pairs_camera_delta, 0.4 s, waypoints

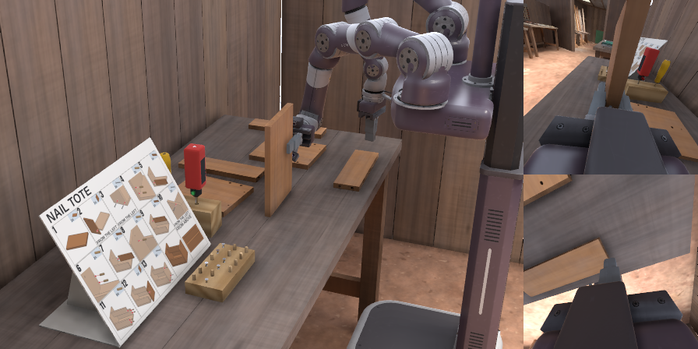R 339 -118 2249, -1 91 42, 55 -35 76, 0. L 60 -75 1935, -37 40 -84, -93 -17 33, 20. Base. Camera 1663, 0 -91 -42

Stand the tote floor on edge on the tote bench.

R: position x=+0 y=+0 z=+0 grip=+1 | L: position x=-1 y=+8 z=+1 rotation rx=+0.9 ry=+0.2 rz=-0.3 grip=-20 | base forward=+0 left=+0 turn_left=+0.0
